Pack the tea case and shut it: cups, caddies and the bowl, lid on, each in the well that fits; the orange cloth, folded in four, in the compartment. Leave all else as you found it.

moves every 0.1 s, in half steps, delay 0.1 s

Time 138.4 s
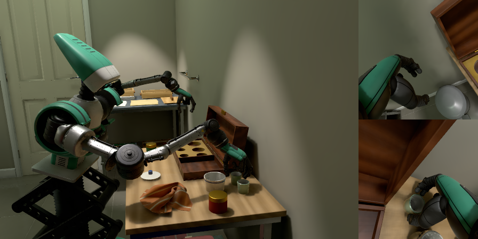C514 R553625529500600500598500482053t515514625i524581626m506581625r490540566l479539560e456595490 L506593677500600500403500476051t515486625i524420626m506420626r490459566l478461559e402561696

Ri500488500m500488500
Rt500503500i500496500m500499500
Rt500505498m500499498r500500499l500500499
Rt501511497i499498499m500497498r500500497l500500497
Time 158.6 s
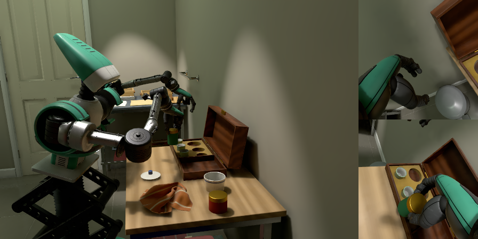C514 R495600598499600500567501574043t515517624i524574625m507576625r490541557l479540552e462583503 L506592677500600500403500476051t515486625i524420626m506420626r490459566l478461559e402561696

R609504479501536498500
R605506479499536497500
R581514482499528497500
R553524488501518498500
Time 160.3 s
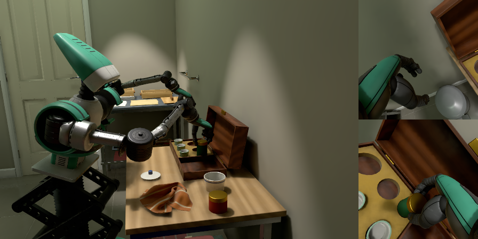C514 R523614594500600500587500549043t515517624i524574625m507576625r490543556l478541551e462587508 L506592677500600500403500476051t515486625i524420626m506420626r490459566l478461559e402561696

R500512500
hold
hold
Rt501511499i499495499m500494499
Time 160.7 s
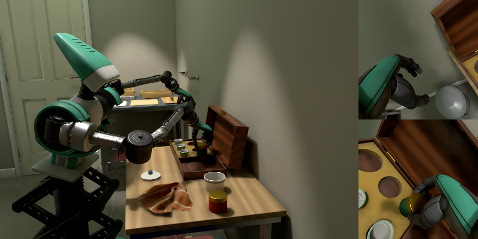C514 R524617594500600500587500549043t515517624i524574625m507576625r490543556l478541551e462588508 L506592677500600500403500476051t515486625i524420626m506420626r490459566l478461559e402561696

Rt501500500i500499500m500499500
Rt500499500i500501500m500501500
Rt500499500i500502500m500502500
Rt500499500i500503500m500503500
Rt500498500i500503500m500503500
Rt500495500i500507500m500505500r500499504l500500502
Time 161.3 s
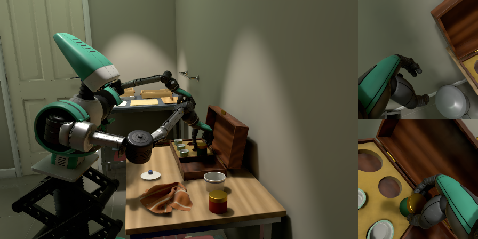C514 R524617594500600500587500549048t516514625i524577625m507578625r490543556l478541551e462588508 L506592677500600500403500476051t515486625i524420626m506420626r490459566l478461559e402561696

Rl500499503
Rt499498500r500498507l501498506
hold
R500484500r500500503l500500503e504486497
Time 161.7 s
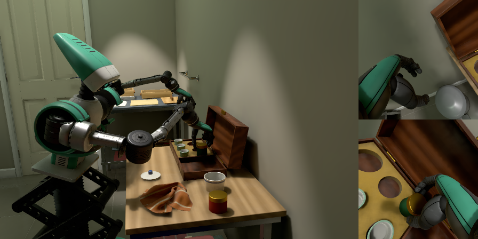C514 R524617594500600500587500549058t515510625i524583625m507583625r490541561l479539555e462588508 L506592677500600500403500476051t515486625i524420626m506420626r490459566l478461559e402561696

R500458500r500500502l500500503
R500442482500502500500t500495500i499505500m500506500r500500502l500500502
R501442453500508500500t500489500i499511500m500511500
R502458420500514500500t500489500m500511500
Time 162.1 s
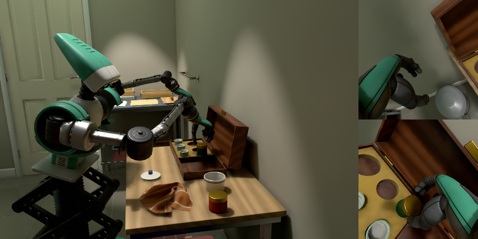C514 R524608591500600500588500548063t515508625i524586626m507586625r490541565l478539559e463583505 L506592677500600500403500476051t515486625i524420626m506420626r490459566l478461559e402561696

R504482394500518500500r500499501l500500501
R505498382499520502500e478506415
R505504377499522502500e472504417
R504502377499522502500e466506420
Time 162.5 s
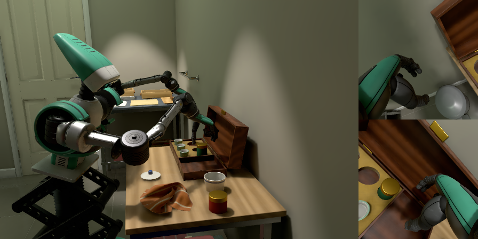C514 R525604568500600501594499535081t515499625i523594625m507595625r490540566l478539560e458584487 L506593677500600500403500476051t515486625i524420626m506420626r490459566l478461559e402561696

R503502378499522502500e462506425
R503502378497522501500e461504431
R505502379497522501500e457502434
R505502379500522500500e454500439
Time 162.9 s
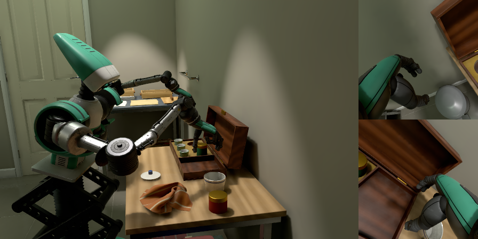C514 R526604541500600500598500519081t515499625i523594625m507595625r490540566l478539560e450585471 L506592677500600500403500476051t515486625i524420626m506420626r490459566l478461559e402561696

R505502379500522500500e454498444
R503502378499522502500e454496448
R503504378499522502500e455496455
R505500379498522499500e455494460
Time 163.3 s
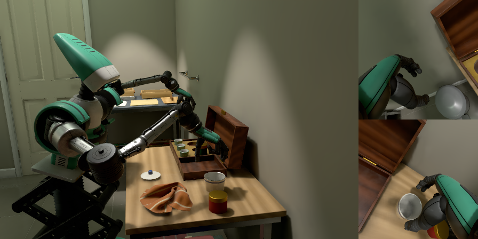C514 R527605515500600501600500502081t515499625i523594625m507595625r490540566l478539560e439584460 L506592677500600500403500476051t515486625i524420626m506420626r490459566l478461559e402561696

R505500379498522499500e459492466
R504504386499520502500e463494470
R504508399499518502500
R504518426498514499500
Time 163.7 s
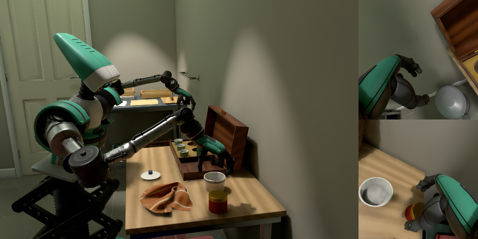C514 R528606489500600500599500487081t515499625i523594625m507595625r490540566l478539560e431583453 L506592677500600500403500476051t515486625i524420626m506420626r490459566l478461559e402561696

R502530461
R498530486500502500500
R499516497
hold
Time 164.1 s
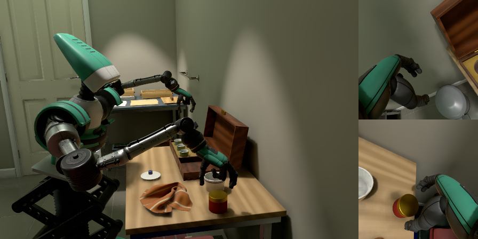C514 R529612481500600500598500482081t515499625i523594625m507595625r490540566l478539560e428585452 L506592677500600500403500476051t515486625i524420626m506420626r490459566l478461559e402561696

hold
R504516500t500502500i500498500m500497500
R507532499i500499500m500499500
R506536501t501508501i500496501m499496500r500500499l501500499
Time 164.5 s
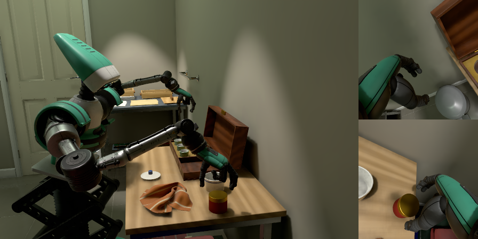C514 R529614481500600500598500482079t515499625i523593625m507593625r490540566l478539560e429586452 L506592677500600500403500476051t515486625i524420626m506420626r490459566l478461559e402561696

R504532502t500503500i500498500m500498500r500500501l501500500
R500530500t500506500i500497500m500496500r500500499l501500499
R498528499t500498499i500501499m500498500r500500501l500500501
R500516500t500503500i501496500m500493500
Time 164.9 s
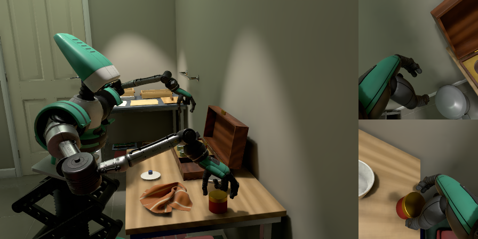C514 R530621481500600500598500482070t515505625i523590626m507590625r490540566l479539559e428588452 L506592677500600500403500476051t515486625i524420626m506420626r490459566l478461559e402561696

Rt500508500i501491500m500489500
Rt500511500i500488500m500488500
Rt500510500i500489500m500495500
Rt500502500i500501500m500498499r500500499l500500499
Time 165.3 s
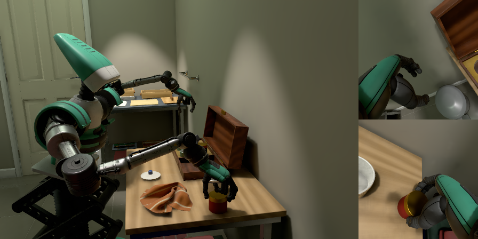C514 R530623481500600500598500482058t515509625i524581625m506582626r490540566l479539560e428588452 L506592677500600500403500476051t515486625i524420626m506420626r490459566l478461559e402561696

Rt500510499i499499500m500495498r500500497l500500497
Rt501518498i499495499m500491497l501500497
R498494499t501519498i499493499m500490498r500500497
R498472499t501521497i499490499m500486498r500500497l501501497
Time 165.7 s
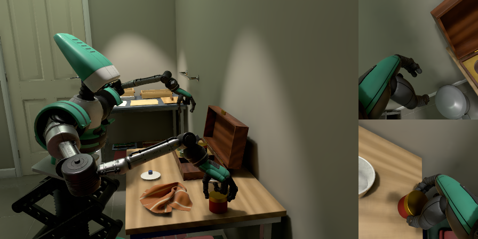C514 R530623481500600500598500482056t515511625i524581625m506582625r490540564l479539557e428588452 L506592677500600500403500476051t515486625i524420626m506420626r490459566l478461559e402561696

R500446500i499490499r500500497
R501424503r500500497e513472502
R501412503r500500497l500500498
R498412513
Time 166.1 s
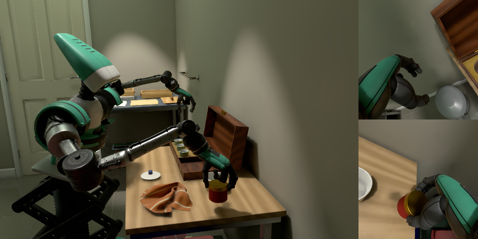C514 R530608481500600500598500482056t516511624i524581625m506581626r490540560l479540555e430583453 L506592677500600500403500476051t515486625i524420626m506420626r490459566l478461559e402561696

R496422530500496500500t500521497r500501497l500500498
R496446565500488500500
R494472597500480500500
R494490615500476500500r499501499l500501499e537500530
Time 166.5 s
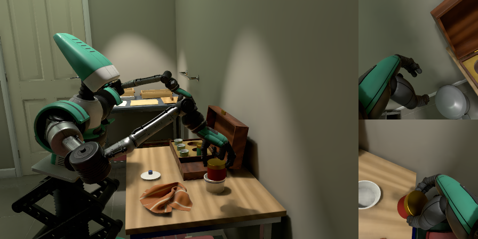C514 R529596495500600500600500490056t515510624i524581625m506581626r491541557l479540553e436581457 L506592677500600500403500476051t515486625i524420626m506420626r490459566l478461559e402561696

R494498620500476500500e538498532
R493500622500476500500
R491500621500478500500r500501499l500501499
R491502621500478500500
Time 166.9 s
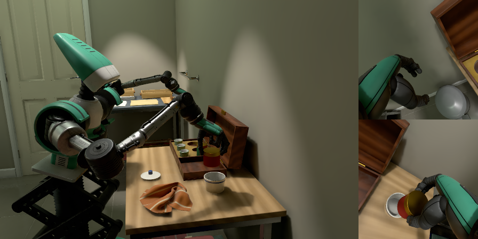C514 R527596521500600500600500508056t515511624i524581625m506581626r490541557l478541552e445581465 L506592677500600500403500476051t515486625i524420626m506420626r490459566l478461559e402561696

R494502620502476501500
R494502620502476501500e541496556
R491500621500476500500e539492560
R492500619501478498500e537494565
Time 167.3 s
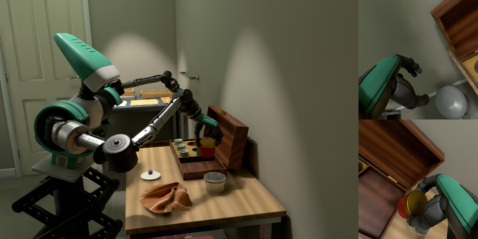C514 R526596547500600499597501526056t515511624i524581625m506581626r490542556l478542551e454580478 L506592677500600500403500476051t515486625i524420626m506420626r490459566l478461559e402561696

R492500619501478498500e535496569
R492500619503476499500e532494574
R493502622502476501500e528494579
R493500622500478500500e522490585
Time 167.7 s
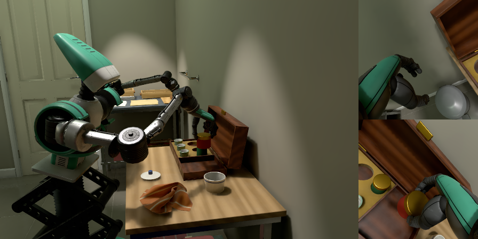C514 R524597574499600500591501542056t515511624i524581625m506581626r490542556l478542551e461579494 L506592677500600500403500476051t515486625i524420626m506420626r490459566l478461559e402561696

R491500621501478498500e519490588
R492500619501476498500e512488589
R493504617501476498500e506478586
R494512602503480499500e501468570
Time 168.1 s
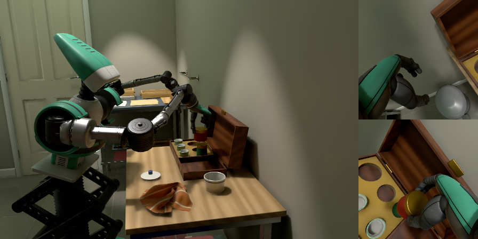C514 R522598600500600499582501558056t515511624i524581625m506581626r490542556l478542551e464575514 L506592677500600500403500476051t515486625i524420626m506420626r490459566l478461559e402561696

R495526578503484499500e498472548
R498540544e498482521
R500552518e500490500
R501554503e501494489
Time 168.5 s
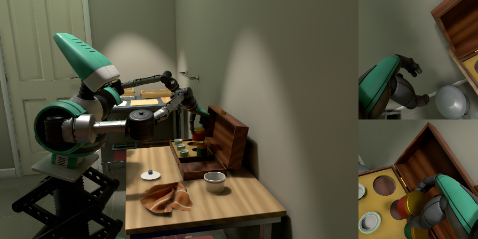C514 R521606612500600499577500564056t515511624i524581625m506581626r490542556l478542551e464571521 L506592677500600500403500476051t515486625i524420626m506420626r490459566l478461559e402561696

R501548498e501498489
R501526498e501498494
R499506497
hold
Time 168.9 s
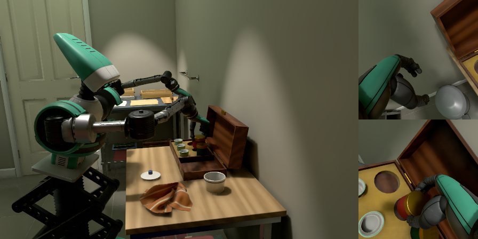C514 R521613612500600500577500563056t515511624i524581625m506581626r490542556l478542551e464570520 L506593677500600500403500476051t515486625i524420626m506420626r490459566l478461559e402561696

hold
hold
hold
R496508503496500498500
R494518504496500496500
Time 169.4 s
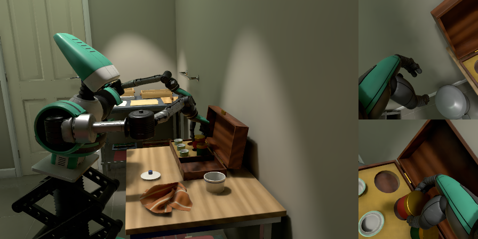C514 R521613612501600499577500563056t515511624i524581625m506581626r490542556l478542551e464570520 L506592677500600500403500476051t515486625i524420626m506420626r490459566l478461559e402561696

R495524502
R498524499499500497500
R498524499
R498522499
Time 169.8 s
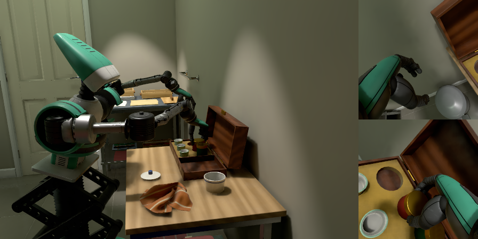C514 R520619612503600498577499563056t515511624i524581625m506581626r490542556l478542551e464573520 L506592677500600500403500476051t515486625i524420626m506420626r490459566l478461559e402561696

R498512499
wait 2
Rt500511500i500496500m500493499
Rt499500500i500499500m500499500
Rt500499500i500501500m500501500
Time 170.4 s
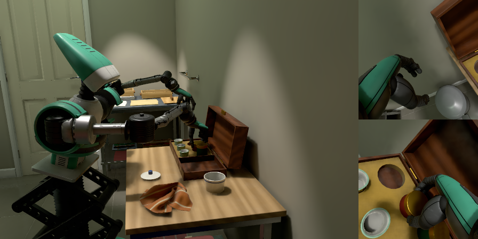C514 R520621612503600498577499563056t515510625i524581625m506582626r490542556l478542551e464574520 L506592677500600500403500476051t515486625i524420626m506420626r490459566l478461559e402561696

R500500500t500499500i500502500m500502500
Rt500499500i500503500m500502500
Rt500498500i500503500m500503500
Rt500495500i500507500m500506500r500500503l501498502
Rr500499504l501498503
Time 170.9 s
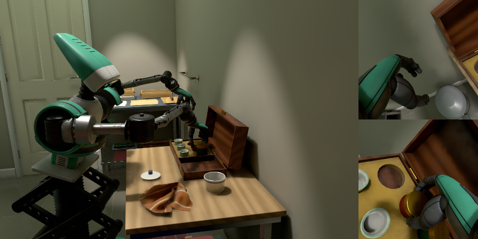C514 R520621612503600498577499563062t515507624i524584625m507584626r490542556l478542551e464574520 L506592677500600500403500476051t515486625i524420626m506420626r490459566l478461559e402561696

Rt500498500r500497505l501498506
Rr500499506
R500484500l500499503
R500458500r500501503l500500502
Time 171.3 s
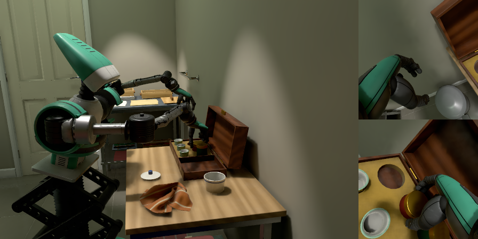C514 R520621612503600498577499563071t515504624i524589625m507589626r490540563l479539557e464573520 L506592677500600500403500476051t515486625i524420626m506420626r490459566l478461559e402561696

R498436495r500500502l500500502 L501500489500502500500t500505500i500495500m500494500
R495424484r500500502e501456485 L502502470500506500500t500511500i500489500m500489500
R488432456500506500500e500450455 L505504445500510500500t500516500i500485500m500484500
R480454419499518502500e496464422 L510506418500514500500t500518500i500483500m500483500
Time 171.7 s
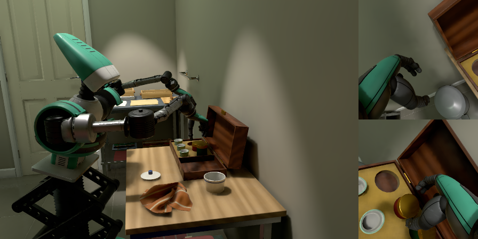C514 R520607610503600498578499563071t515504624i524590625m507589626r490540566l479539559e464565515 L506593673500600500402500479065t515493625i524413626m506413626r490459566l478461559e405562696

R475474394499524502500e490480399 L513506397500516500500t500515499i500487500m500486500
R471484383502524501500e484490394 L516506383500520500500m500491499
R470490382501522503500e475494394 L514508377500522500500i500497499
R470490382499522502500e467494401 L513508379500520500500
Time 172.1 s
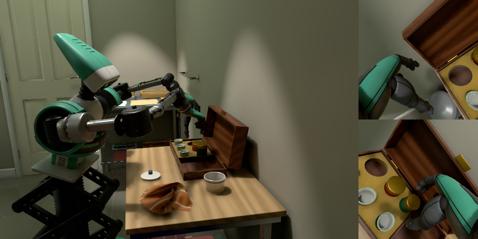C514 R515602590503600498586498551071t515504624i524590625m507589626r490540566l479539559e462562498 L509595653500600500401500490096t515509624i524398626m506397626r490459566l478461559e415568695

R469492384499524502500e459494403 L515510380500520500500
R469492384499524502500 L516508378500522500500
R470494382498524504500 L514508377500522500500
R471494380498524504500 L515508380500520500500
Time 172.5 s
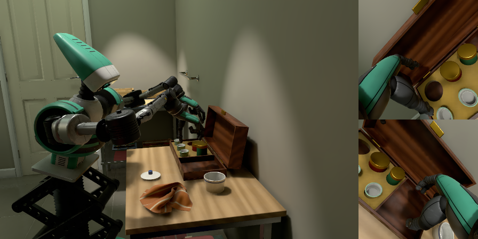C514 R508599561503600498594498533071t515504624i524590625m507589626r490540566l479539559e451561472 L514597623500600500400500508096t515511624i524398625m506395625r490459566l478461559e441580685

R470492382499522502500e433502419 L515510380499520497500e579522437
R470492382501522503500e426500425 L513510379499520497500e572514431
R470492382501524503500e419504430 L513508379500520500500
R470490382499524502500e416504440 L515508380500522500500
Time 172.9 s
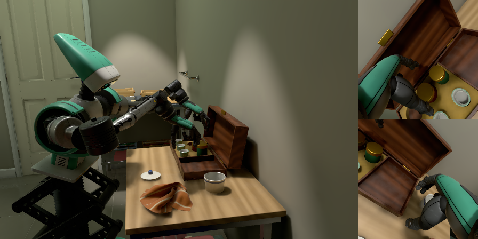C514 R502598536501600499599499516071t515504624i524590625m507589626r490540566l479539559e434562455 L517599597500600500403500523096t515511623i524398625m506395625r490459566l478461559e458584669

R470492382499524502500 L515508380498522499500
R470492382499524502500 L515508380498520499500
R469494384499522502500 L515510380499520497500
R471490385499522502500 L515510380499520497500
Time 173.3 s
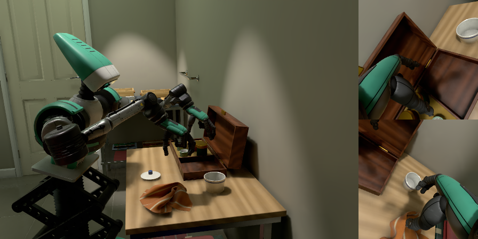C514 R495596510501600499600499499071t515504624i524590625m507589626r490540566l479539559e414565444 L521601570499600500408499538096t515511623i524398625m506395625r490459566l478461559e469585649

R471490385499524502500 L515508380498522499500
R470490382500524500500 L514510382498522499500e522488408
R469492384500522500500 L516510383499520497500
R470492386499522502500 L517508381499520497500
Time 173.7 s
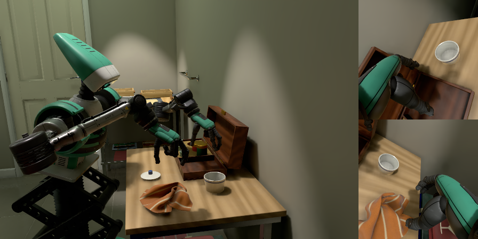C514 R489594484501600500598499481071t515504624i524590625m507589626r490540566l479539559e394567440 L525603544499600501415499553096t515511623i524398625m506395625r490459566l478461559e475583628

R475492398499520502500 L516512387498520499500
R479492416500518500500 L516516401496518498500
R486494439500512500500 L513524430497512496500
R489496463499508502500 L506536465
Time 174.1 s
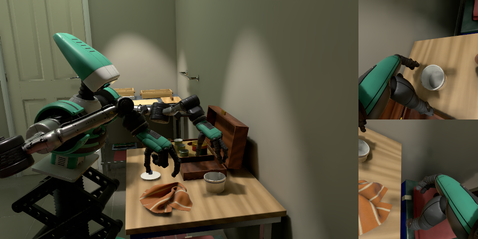C514 R484592464500600500595500467071t515504624i524590625m507589626r490540566l479539559e384569440 L528607520499600501423499564096t515511623i524398625m506395625r490459566l478461559e474581608

R494498481 L504534491
L504518502
hold
hold
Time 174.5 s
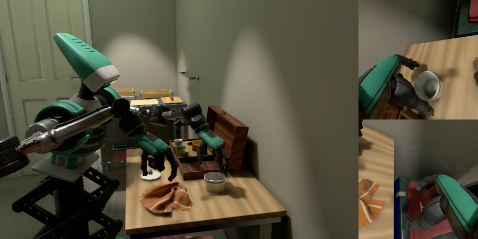C514 R483592460500600500594500465071t515504624i524590625m507589626r490540566l479539559e383569440 L528612518500600500424500565096t515511623i524398625m506395625r490459566l478461559e473583608

hold
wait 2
R501498503 L501498503
hold
hold
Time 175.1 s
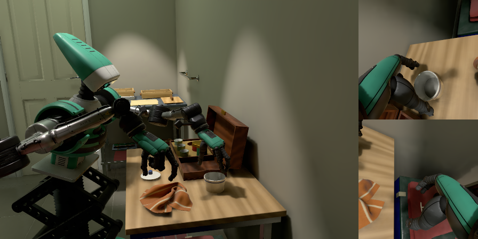C514 R483592460499600500594500465071t515504624i524590625m507589626r490540566l479539559e383569440 L529612518500600500424500565096t515511623i524398625m506395625r490459566l478461559e473583608

hold
L506514501t500496501i500501500m500501500
L512530504t500492502m500504500r500500499
L510536503t500497501m500503501r500501500
L505534503t500497501i500496499
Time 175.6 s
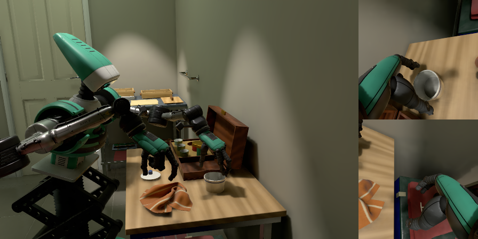C514 R483592460500600500594500465071t515504624i524590625m507589626r490540566l479539559e383569440 L530616519500600500424500565091t515506625i524402627m506398625r490459566l478461559e473585608

L502532501t500494501i500497499m500503500r500500499l501500499e500508504
L500526500t500498500i500499499m500504500r500499500l501500500
L500514500t500494499i500507499m500509499
Lt500494499i500510500m500512500r500500501l500500501
